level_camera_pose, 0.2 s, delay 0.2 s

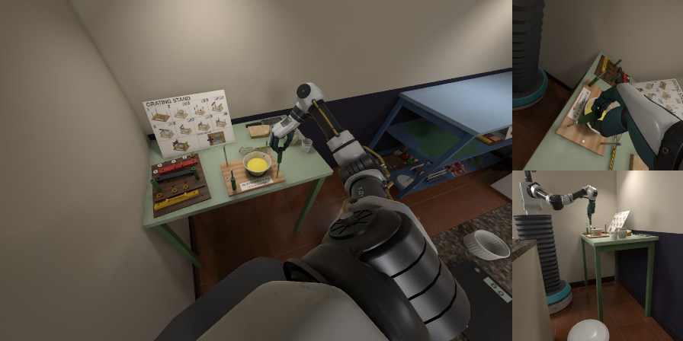R 103 482 538, 0 100 0, -95 0 -32, 11, tips 15 35 124, 24 61 125, 6 60 125, -10 43 56, -22 42 51. Base. Head -36 49. Camera 1548, 0 75 66, 100 0 0
R526621385500600500405500468011t500500500i500500500m500500500r500500500l500500500 B500500500 E500500

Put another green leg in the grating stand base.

R526622385500600499405500468000t501514496i499493497m500494497
